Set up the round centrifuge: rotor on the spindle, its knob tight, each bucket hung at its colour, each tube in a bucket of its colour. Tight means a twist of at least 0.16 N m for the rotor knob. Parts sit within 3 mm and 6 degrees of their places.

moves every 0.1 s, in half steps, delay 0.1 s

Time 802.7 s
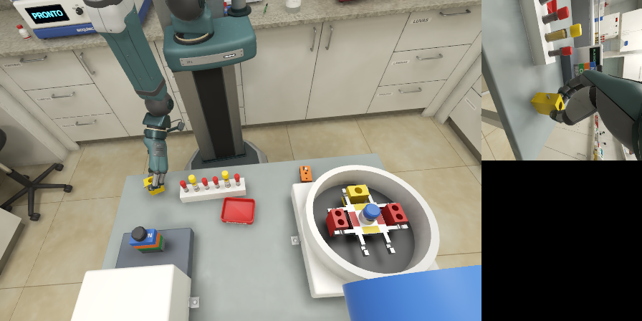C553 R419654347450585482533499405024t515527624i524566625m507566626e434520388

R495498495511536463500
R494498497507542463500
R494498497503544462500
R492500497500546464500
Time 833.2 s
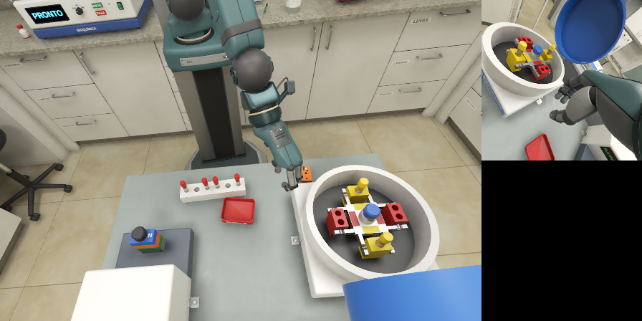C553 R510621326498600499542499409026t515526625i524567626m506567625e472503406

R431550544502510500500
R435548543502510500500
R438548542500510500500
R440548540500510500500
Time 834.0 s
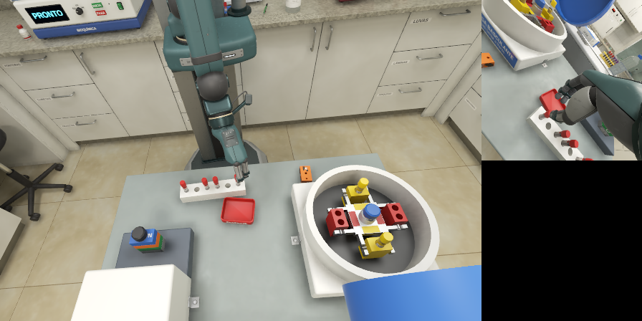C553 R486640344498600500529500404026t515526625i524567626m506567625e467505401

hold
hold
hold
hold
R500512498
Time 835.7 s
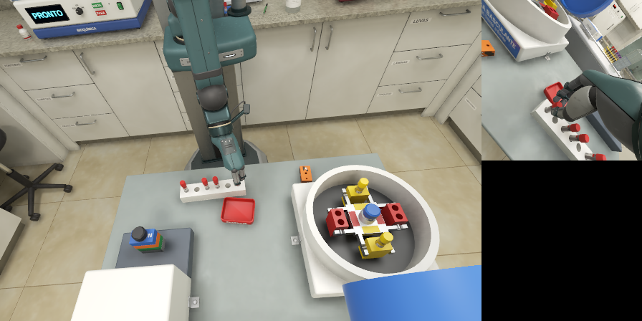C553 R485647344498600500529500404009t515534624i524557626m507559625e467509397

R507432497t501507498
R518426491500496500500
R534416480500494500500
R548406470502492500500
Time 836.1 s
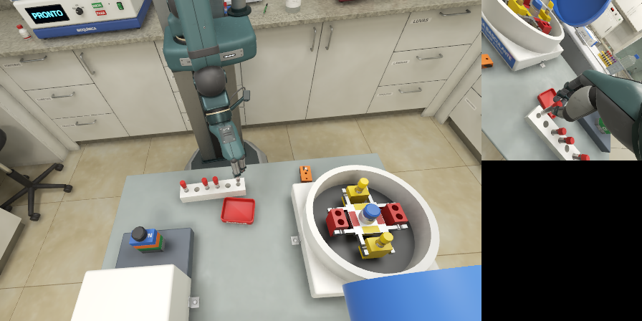C553 R488632342498600499530500405009t515535624i524557626m507559625e465499409

R562406462502488500500
R573414456500488500500
R585432448500486500500
R593452444500486500500
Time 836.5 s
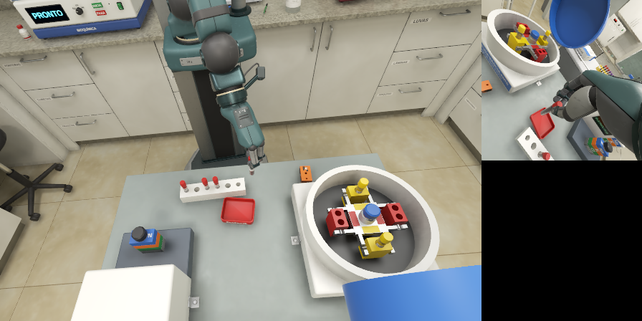C553 R502612333498600500538501408009t515535624i524557626m507559625e467496415

R600472441500486500500
R604484440498488498500
R604488440498488498500
R604490440498488500500
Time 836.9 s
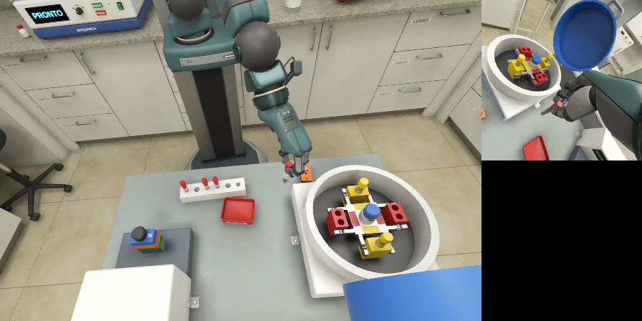C553 R523606320498600500547501412009t515535624i524557626m507559625e476504407

R598492442498490500500
R586494448498492498500
R559504466
R531516483498498500500
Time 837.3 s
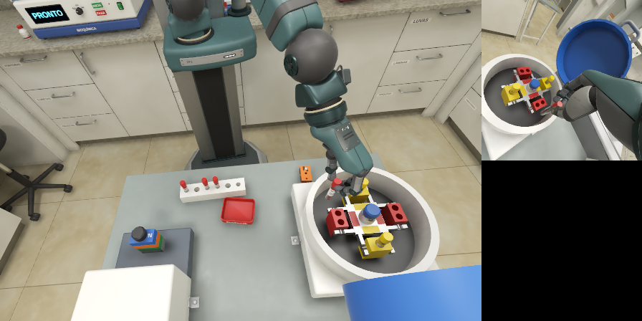C553 R543604308498600499554501416009t515535624i524557626m507559625e485514399

R511526494498498500500
R502532498
R500524500
hold
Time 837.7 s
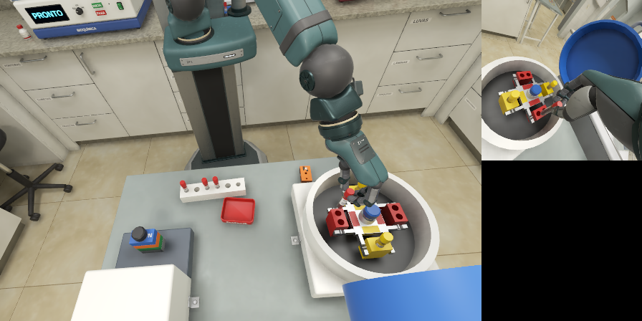C553 R545610307498600499554500416009t515535624i524557626m507559625e487517397

R498502502
R498502502
R500502500
hold
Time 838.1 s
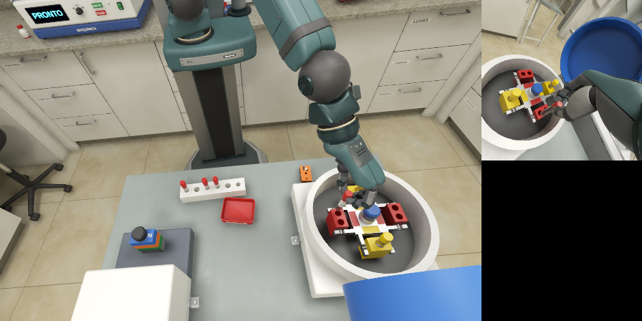C553 R545611307498600499554500416009t515535624i524557626m507559625e487517397

hold
hold
R500510500497502495500
R500520500493504493500
R498528502
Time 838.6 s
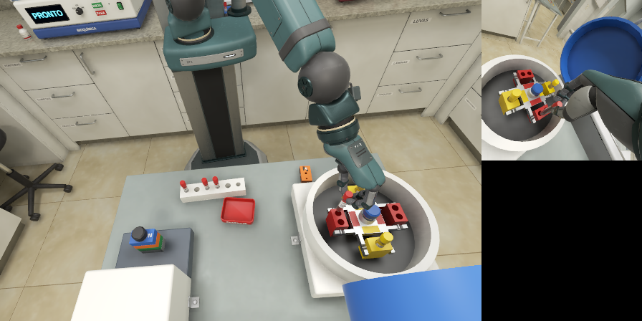C553 R545613307500600497553498416009t515535624i524557626m507559625e487518396

R498532502
R500536500
R500542500
R500544500
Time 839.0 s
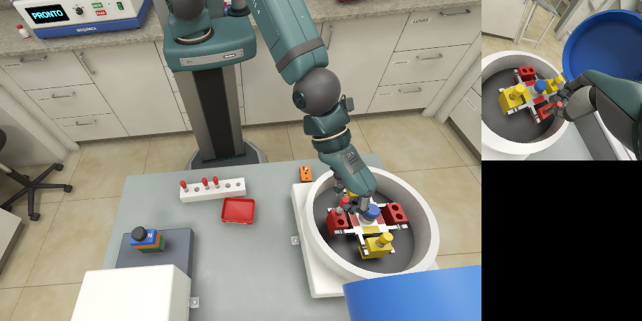C553 R545620307501600496553496415009t515535624i524557626m507559625e488521394

R500540500
R500526500
R500512500t501505499i499496499
Rt500502500i500499500m500499500
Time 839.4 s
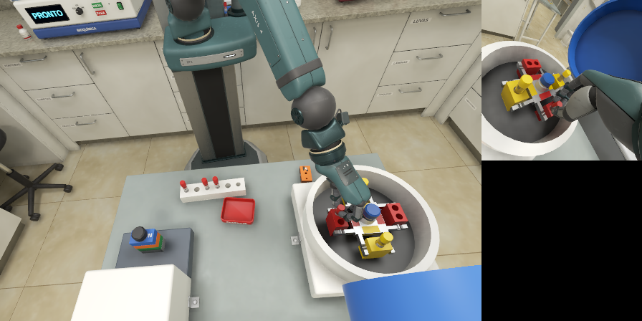C553 R545627307501600496553496415009t515535624i524557626m507559625e489524392

R500502500t500499500i500501500m500501500
Rt500497500i500504500m500504500
Rt500495500i500505500m500506500
Rt500493499i500509499m500507499
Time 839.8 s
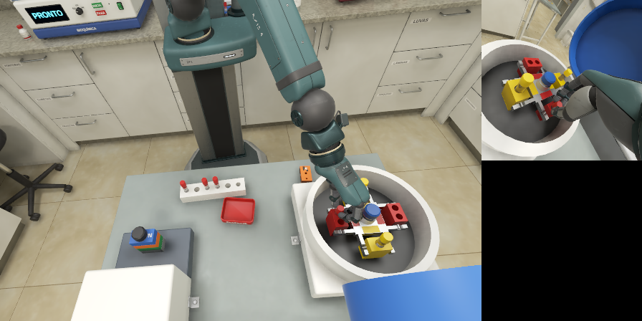C553 R545628307501600496553496415014t515532625i524560626m507562626e489524392

Rt500496500i500506500m500503500
Ri500503500
hold
hold
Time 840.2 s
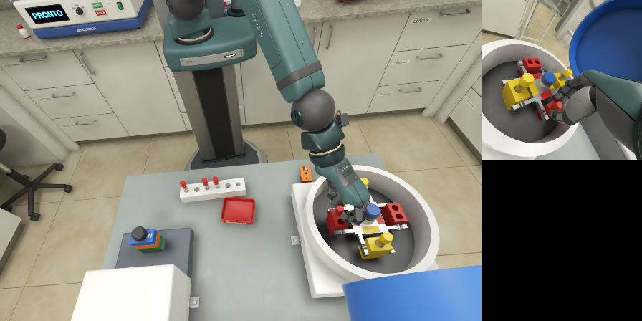C553 R545628307501600496553496415024t515527625i524566626m507566625e489524392

R498484500t500499500i500501500m500501500
R498462500
R493458503
R482472507502502502500
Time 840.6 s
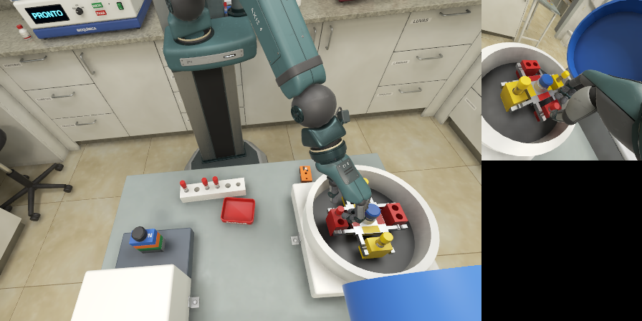C553 R545623307501600496553496415025t515527625i524567626m507567626e488521394

R456486519504504503500
R423498533502508502500
R399504543500512500500
R386506547502514500500
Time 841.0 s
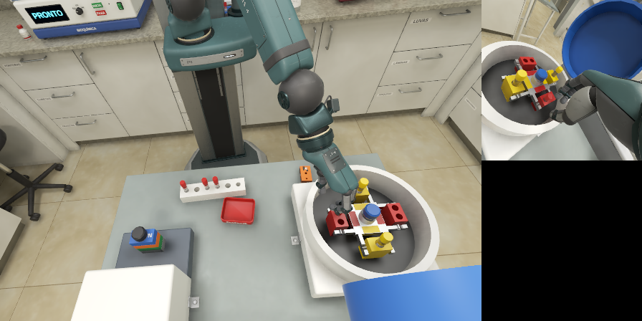C553 R533620312500600497549497413026t515527625i524567626m507567626e481512399

R384508546504516503500
R382508546502516502500
R380510547502518502500
R380514547502518502500
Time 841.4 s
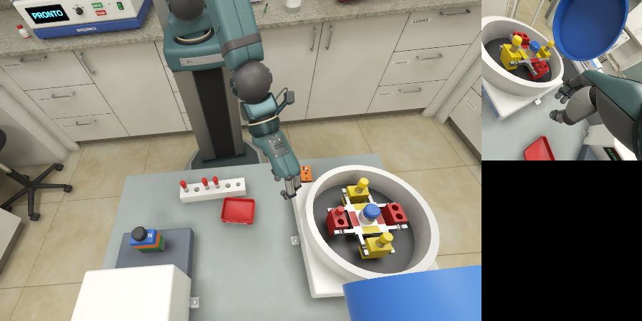C553 R508622323500600497538498408026t515527625i524567626m507567626e471503405

R384520544502518502500
R391528541504520503500
R402534537504518501500
R413536531502516500500
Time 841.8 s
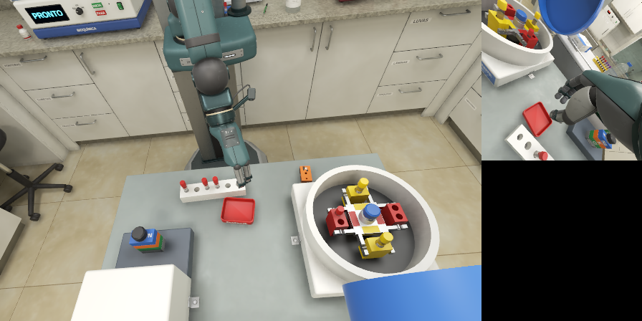C553 R484627333499600499525499403026t515527625i524567626m507567626e463500406

R420540528500516502500
R424544527502516500500
R433544524502514500500
R444540520500512500500
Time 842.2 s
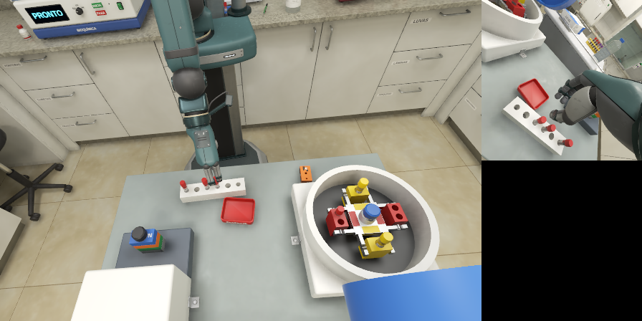C553 R468636339498600500513500401026t515527625i524567626m507567626e457503402

R463526514500508500500
R481512507
R491504503
R496502501500500500500
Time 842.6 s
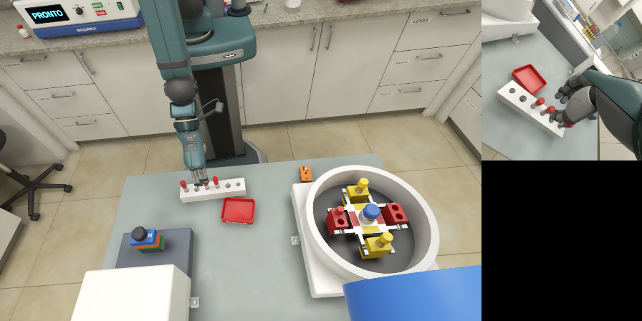C553 R462641342498600500508500400026t515527625i524567626m507567626e455505399

hold
R498500500
hold
hold
R500514500
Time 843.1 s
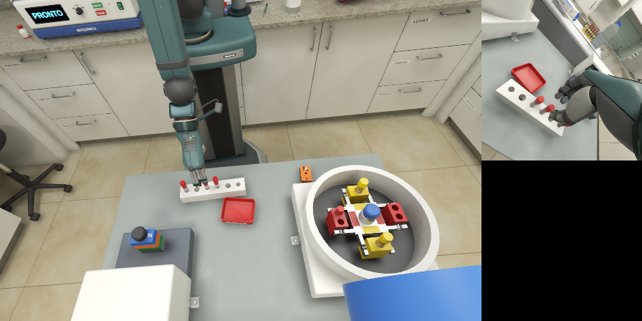C553 R461641342498600500508500400026t515527625i524567626m507567626e455505399

R500526498t500502500i500497500m500499500
R500530498t501506499i499495499m500497499
R500526500t500506500i500493500m500495500
R500516500t500505500i500493500m500495500
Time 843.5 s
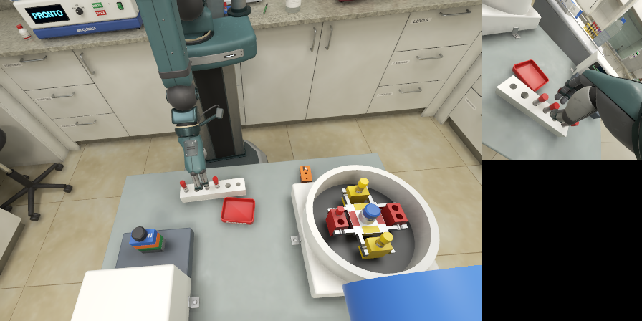C553 R461647342498600500508500400018t515531624i524563626m507564625e455509394

Rt500503500i500494500m500495500
R500502500t500504500i500493499m500495500
Rt500504500i500493500m500495500
Rt500501500i500498500m500499500
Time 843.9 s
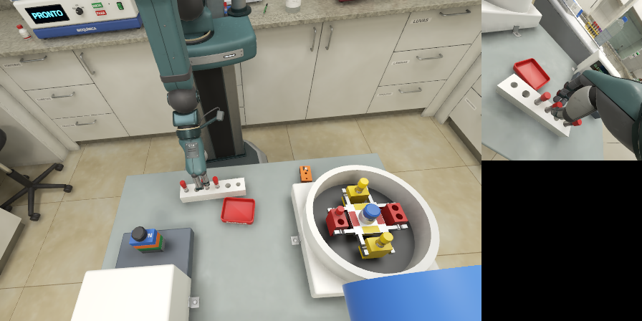C553 R461648341498600500508500400010t515533625i524556626m507559626e455510394

Rt501505498i499498499m499498499
R498496500t501508497i499498498m499498498
R498472500t501510497i499496498m500496498
R500444500t501508498
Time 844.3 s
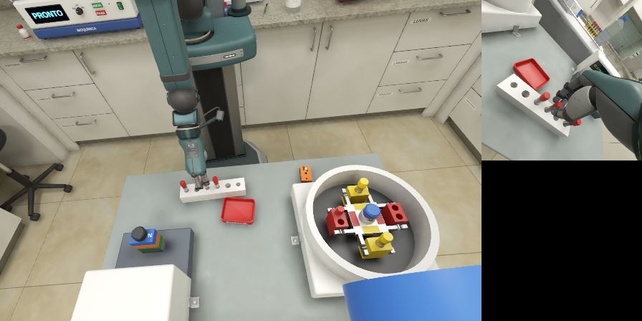C553 R461645341498600500508500400008t515534624i524556626m506559625e455508396

R500426500i499495499m500495499
R500416500
R500398500
R500382500
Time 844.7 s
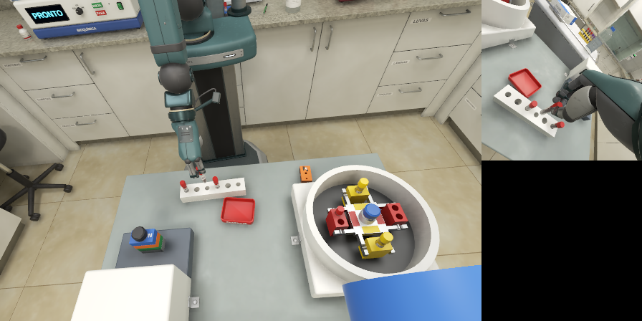C553 R461627341498600500508500400008t515534624i524555626m506558626e454496412

R500374502
R500374500
R507372497500498500500
R518376499500494500500
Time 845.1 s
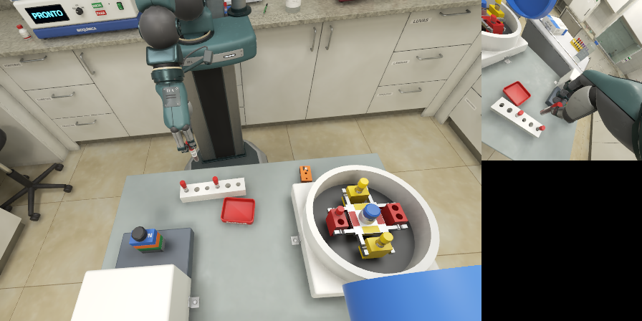C553 R462599341498600499508500400008t515534624i524555626m506558626e453488436

R540386501502490500500
R567402500502484500500
R594430499500476500500
R610458499500474500500
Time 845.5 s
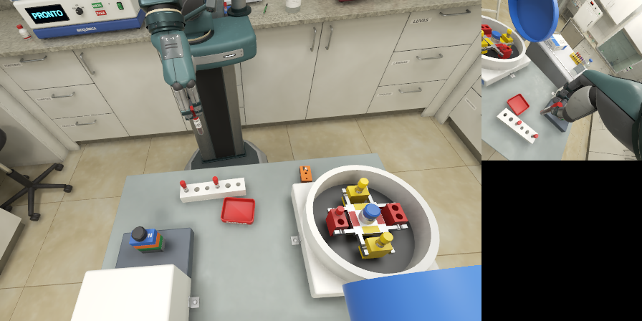C553 R475578342497600499520500402008t515534624i524555626m506558626e453486447

R604484500500476498500
R585500501500482498500
R567508500500486498500
R561510501500488500500
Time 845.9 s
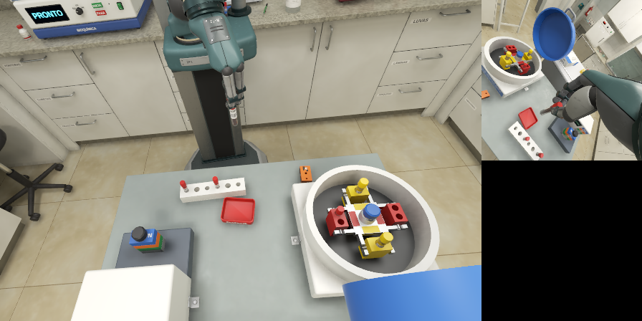C553 R493576341498600499534500406008t515534624i524555626m506558626e455486444

R580512498500484500500
R603516492500480500500
R619520485500478500500
R626520478498478498500
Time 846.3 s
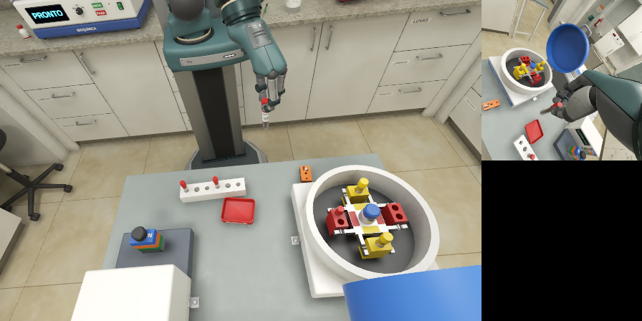C553 R513579339497600499547501412008t515534624i524555626m506558626e462488435

R625520470498480498500
R624520463500484498500
R622520455500486498500
R619520448498488498500
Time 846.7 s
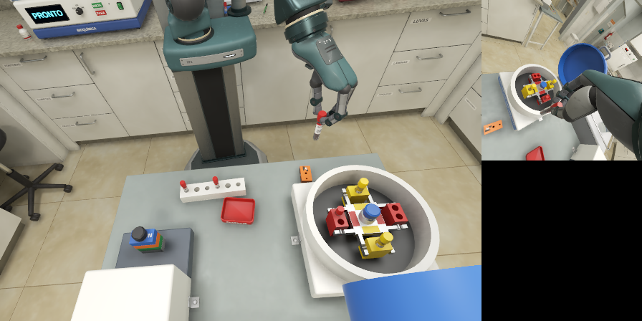C553 R539583331498600499558501419008t515534624i524555626m506558626e475496420

R614520441498490498500
R611520437498492500500
R609520434498492500500
R605524436498494498500
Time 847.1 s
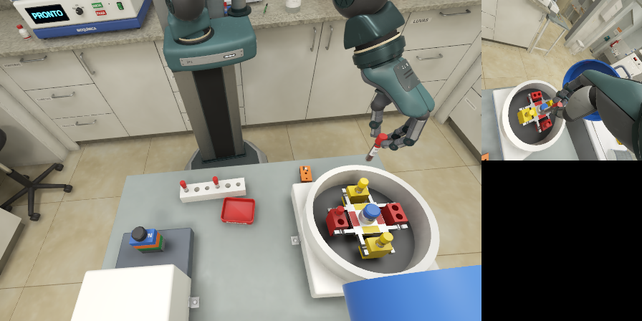C553 R560586319498600499564501423008t515534624i524555626m506558626e486506409

R587542447498496498500
R562560460498496498500t500507498
R533574477
R510582492
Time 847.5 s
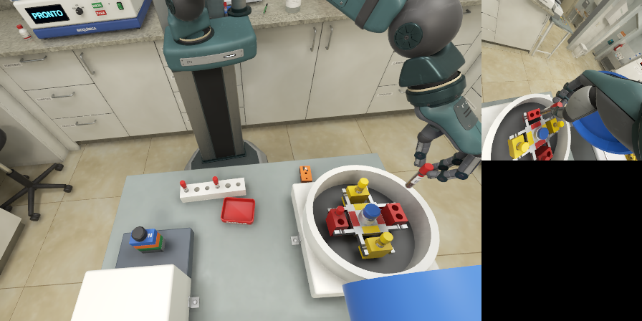C553 R577599309498600499566501425008t515534624i524555626m506558626e500530396

R500570498
R500550500
R500528500
R498512500
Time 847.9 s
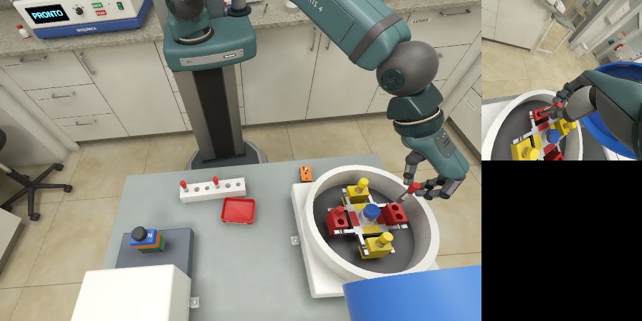C553 R578610309499600498566500425008t515534624i524555626m506558626e502534394

R498504500
hold
hold
R500510500496496501500
R500520502490492500500
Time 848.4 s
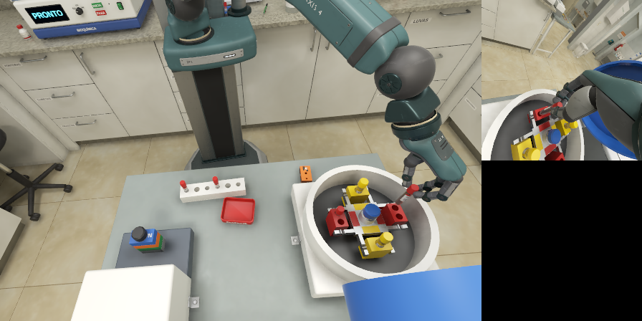C553 R577611309499600498566499425008t515534624i524555626m506558626e502534394

R500528502
R498532500498498500500
R498540500
R500544500
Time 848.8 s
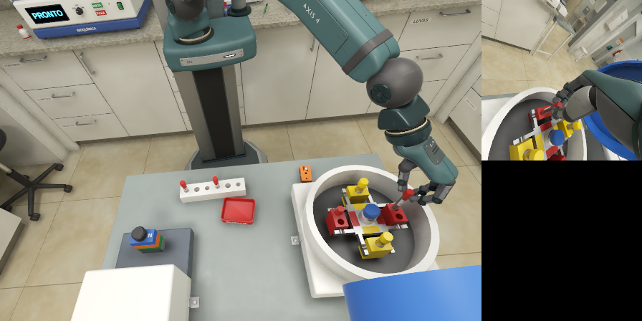C553 R577617309499600494569496428008t515534624i524555626m506558626e502535394

R500544500
R500542500
R500528500
R500512500t500505499i499497499m500496498
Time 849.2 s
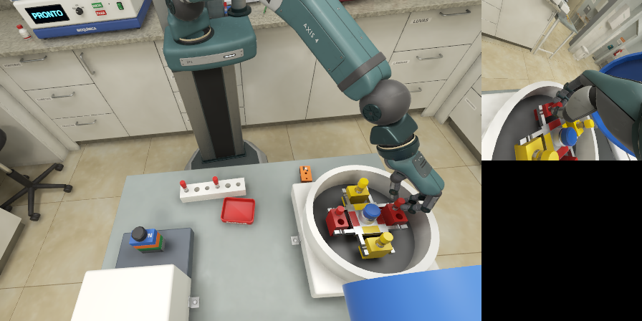C553 R577626309499600494569497428008t515534624i524555626m506558626e503540393

R500502500t500502500i500499500m500499500
R498502500t500499500i500501500m500501500
Rt500497500i500503500m500504500
Rt500495500i500505500m500505500
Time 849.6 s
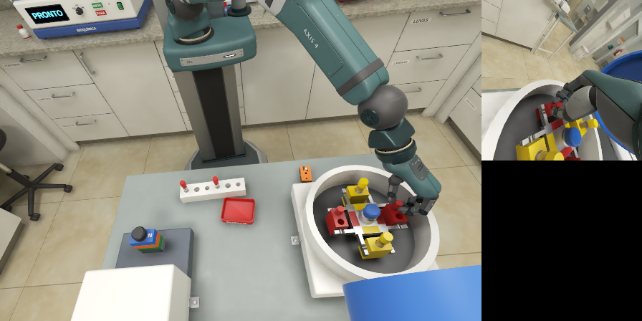C553 R577628309499600494569497428010t515532625i524556626m507559626e504541392

Rt500493499i500512499m500508499
Rt500497500i500509500m500505500
R500498500i499505500m500502500
Rt500501500
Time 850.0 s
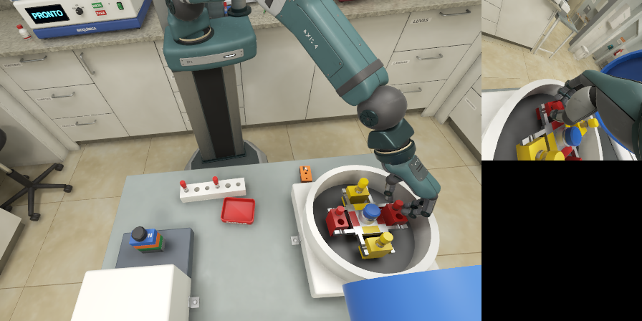C553 R577628309499600494569497428025t515527624i524566626m507566626e504541392

hold
hold
R500500500
hold
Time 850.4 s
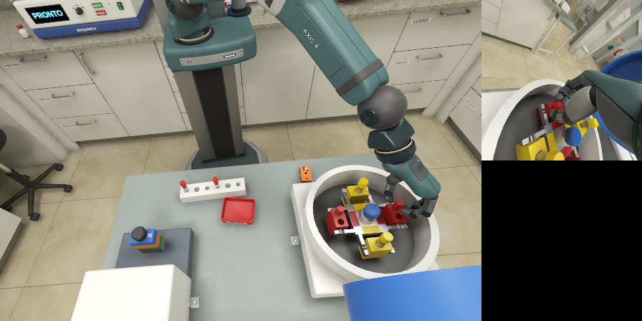C553 R577628309499600494569497428023t515528624i523566626m507566626e504541392

hold
hold
hold
hold
